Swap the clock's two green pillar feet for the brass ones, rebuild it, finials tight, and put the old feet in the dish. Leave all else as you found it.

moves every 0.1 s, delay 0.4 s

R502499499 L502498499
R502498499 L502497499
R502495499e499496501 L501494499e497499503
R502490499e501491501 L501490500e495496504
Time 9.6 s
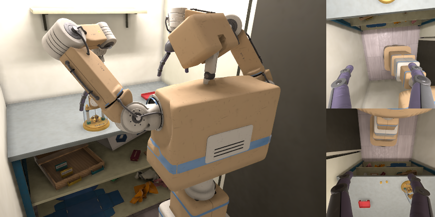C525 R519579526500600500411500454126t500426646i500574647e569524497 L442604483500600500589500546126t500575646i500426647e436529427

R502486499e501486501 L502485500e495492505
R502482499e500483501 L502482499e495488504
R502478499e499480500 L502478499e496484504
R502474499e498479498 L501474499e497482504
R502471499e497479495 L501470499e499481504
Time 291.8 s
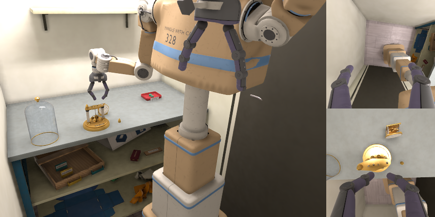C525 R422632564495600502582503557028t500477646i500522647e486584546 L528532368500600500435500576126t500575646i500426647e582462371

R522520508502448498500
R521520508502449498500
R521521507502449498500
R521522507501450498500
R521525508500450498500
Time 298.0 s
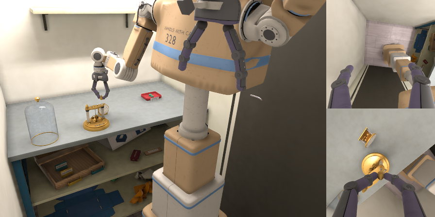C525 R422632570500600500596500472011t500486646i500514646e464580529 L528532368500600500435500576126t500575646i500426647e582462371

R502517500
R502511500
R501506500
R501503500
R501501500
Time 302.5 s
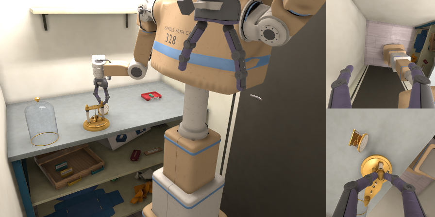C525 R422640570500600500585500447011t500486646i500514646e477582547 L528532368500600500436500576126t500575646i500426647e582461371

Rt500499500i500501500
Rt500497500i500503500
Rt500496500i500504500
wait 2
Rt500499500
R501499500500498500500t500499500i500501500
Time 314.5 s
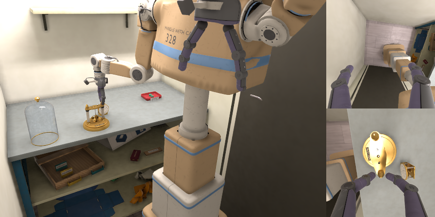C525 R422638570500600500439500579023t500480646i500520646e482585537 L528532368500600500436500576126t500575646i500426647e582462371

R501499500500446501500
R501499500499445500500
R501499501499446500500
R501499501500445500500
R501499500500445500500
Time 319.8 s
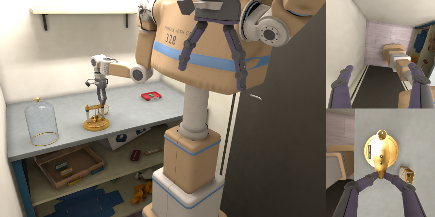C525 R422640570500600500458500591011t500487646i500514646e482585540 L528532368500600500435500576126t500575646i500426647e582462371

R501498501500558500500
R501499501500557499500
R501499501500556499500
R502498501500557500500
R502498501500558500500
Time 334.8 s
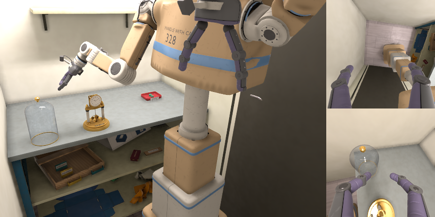C525 R374607542431571491479492597043t500470646i500530647e461571499 L528532368500600500436500576126t500575646i500426647e582462371

R459498480498508501500
R471498485499506499500
R484498492500504498500
R494498497
R499499500
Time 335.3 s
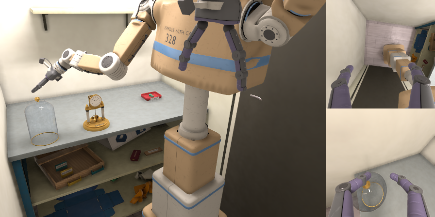C525 R349607529422562494492500600043t500470646i500530647e453565499 L528532368500600500436500576126t500575646i500426647e582462371

hold
hold
B501503498
B505511493
B511523484
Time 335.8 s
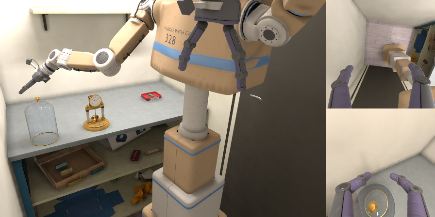C525 R343607526423564498497500600043t500470646i500530647e450563500 L528532368500600500436500576126t500575646i500426647e582462371

B517535475
B522545468
B526553462
B528556460
B528556460
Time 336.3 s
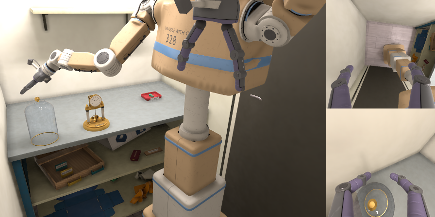C525 R346607526423564500500500600043t500470646i500530647e453563494 L526532363500600500438500578126t500575646i500426647e580462360

B527554462
B523547467
B519538473
B513526481
B506513491
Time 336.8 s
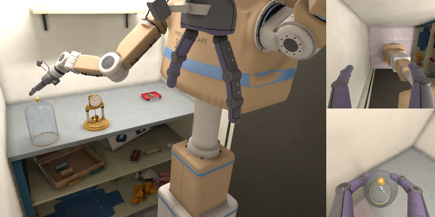C525 R361606521424564511514500599043t500470646i500530647e462563476 L516532334500600500449500586126t500575646i500426647e569461326

R501500504
hold
hold
hold
hold
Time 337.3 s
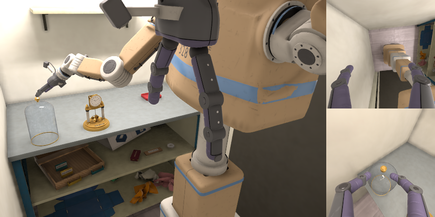C525 R368606518425564516521500598043t500470646i500530647e465563468 L509532320500600500455500590126t500575646i500426647e563461312

hold
hold
hold
hold
hold
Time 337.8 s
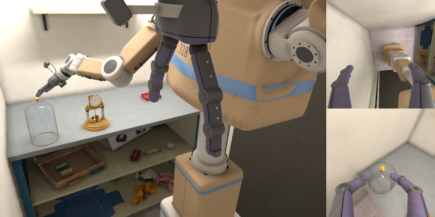C525 R368607518425564516521500598043t500470646i500530647e465563468 L510532321500600500455500589126t500575646i500426647e563462312

R497501502t500501500i500499500
R492504505t500506499i500491498
R486509508t500502500i500497500
R483513510t500507499i500490498
R486515509t500499501i500502501
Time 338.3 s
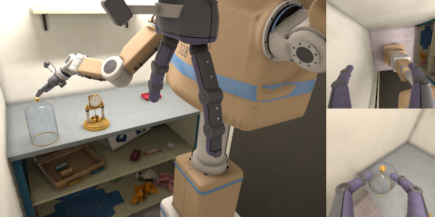C525 R368607519425564516521500598043t500470646i500530647e465563468 L510532321500600500455500590126t500575646i500426647e563462312

R491514506
R496509502
R499505501
hold
R502499500
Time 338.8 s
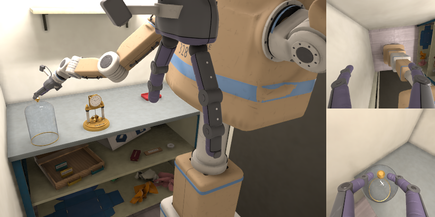C525 R360613522425564516521500598032t500475646i500523646e460561478 L509532321500600500455500590126t500575646i500426647e564462312

hold
hold
Rt500506500i500495500
hold
Rt500506500i500495500
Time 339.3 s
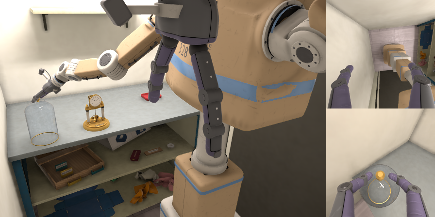C525 R359616523425564516521500598037t500473646i500526647e459560479 L510532321500600500455500590126t500575646i500426647e564462312

Rt500506500i500495500
Rt500506500i500495500
Rt500506500i500495500
Rt500500499i500495500
Rt500506498i500493498
Rt500516493i500479491
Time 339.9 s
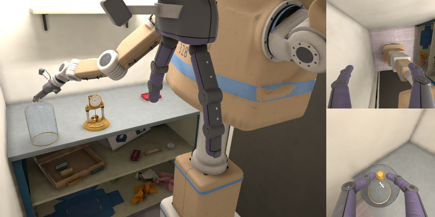C525 R359616522425564516521500598021t500482647i500519647e459561479 L510532321500600500455500590126t500575646i500426647e564462312

Rt500526487i500468482
R502495500t500527486i500464479
R502490500t500527486i500464479
R502480499
R502469500
R502458500t500526487
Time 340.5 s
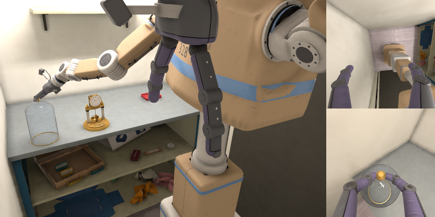C525 R359616523425564516521500598015t500485646i500516646e459561479 L510532321500600500455500590126t500575646i500426647e564462312

R504449501
R506445502500501500500
R507444504500502500500
R510444507500502500500
R515445509500503500500
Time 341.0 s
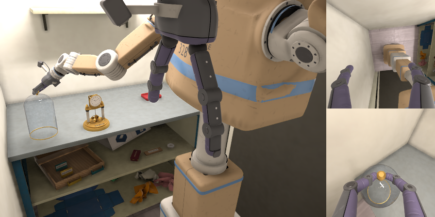C525 R359602523425564516521500598015t500485645i500516646e459558474 L510532321500600500455500590126t500575646i500426647e564461312

R520452513500504499500
R525462516500505499500
R532472521500507500500
R538484524500508500500
R542493527500509499500e518517549
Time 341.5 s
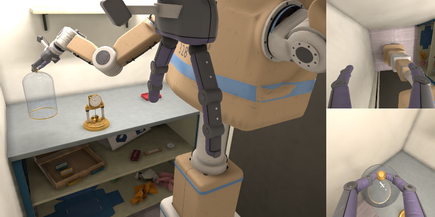C525 R364575526425564519525500597015t500485646i500516646e456556478 L510532321500600500455500590126t500575646i500426647e564461312

R545496530500510499500e531519569
R546497531500510499500e543513580
R548497531499510499500t500525487i500463478e549506576
R548497530499510499500e549501560
R547497529500510499500e545500542
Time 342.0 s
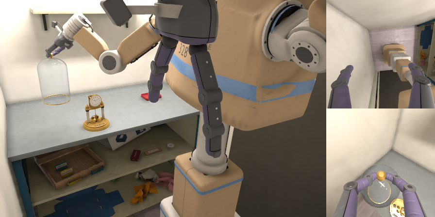C525 R381565538429564529537500593015t500485646i500516646e463563501 L510532321500600500455500590126t500575646i500426647e564461311

R544496527500510500500e540502527
R539496524500509500500e532504514
R531498519500507500500e524505506
R521500513501505499500e515505501
R512500507e508504500
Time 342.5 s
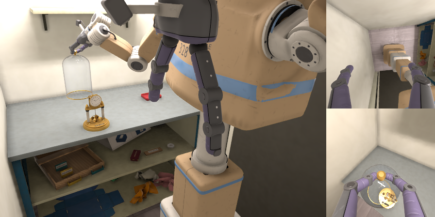C525 R403565555435564540552500585015t500485646i500516646e486565530 L510532322500600500455500589126t500575646i500426647e563462312

R506499503500501500500e502501501
Re500499501
hold
hold
hold
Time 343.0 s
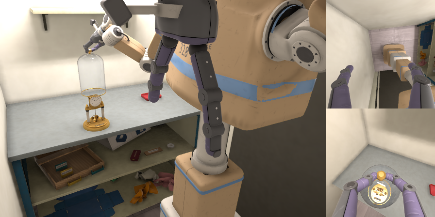C525 R414565563439564546560500580015t500485646i500516646e494568531 L510532321500600500455500590126t500575646i500426647e563462312

hold
hold
R502498499
hold
hold
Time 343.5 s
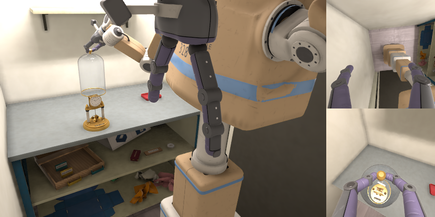C525 R414565563439564546560500580015t500485646i500516646e494568531 L510532321500600500455500590126t500575646i500426647e563462312

hold
R502501500
R502507500
R501516501
R501525501
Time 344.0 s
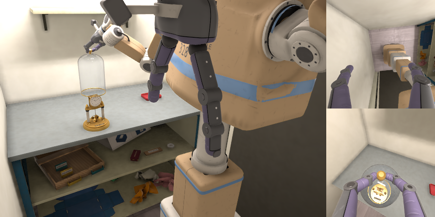C525 R414565563439564546560500580015t500485646i500516646e494568531 L510532321500600500455500590126t500575646i500426647e563462312

R501532500
R502536500501501500500
R502536499
R501533497501500500500
R501525498
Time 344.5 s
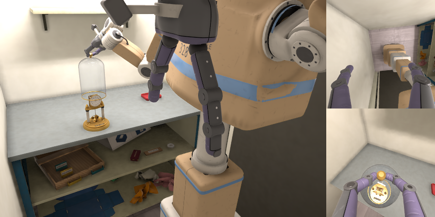C525 R414574564439565545560500580015t500485646i500516646e489576513 L510532322500600500455500590126t500575646i500426647e563462312

R502516499
R502510501
R502506500
R501502499
R501500499
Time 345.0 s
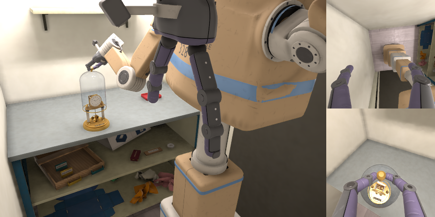C525 R414590563439564546560500580015t500485646i500516646e475574479 L509532321500600500455500590126t500575646i500426647e563462312

hold
hold
hold
hold
R502498501
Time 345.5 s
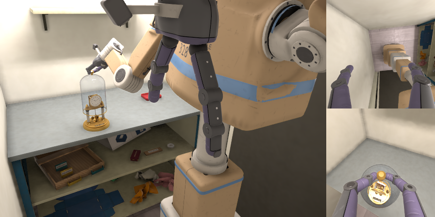C525 R414593563439564546560500580015t500485646i500516646e474573477 L510532321500600500455500590126t500575646i500426647e563462312

R502498502
hold
hold
hold
R501502499
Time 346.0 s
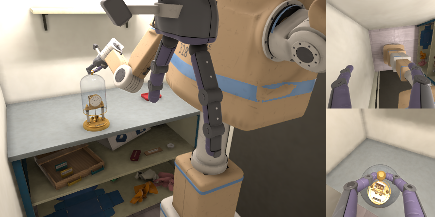C525 R415593564439564546560500580015t500485646i500516646e474573477 L510532321500600500455500590126t500575646i500426647e563462312

R501508498
R501517498
R501524499
R501529499
R502528499
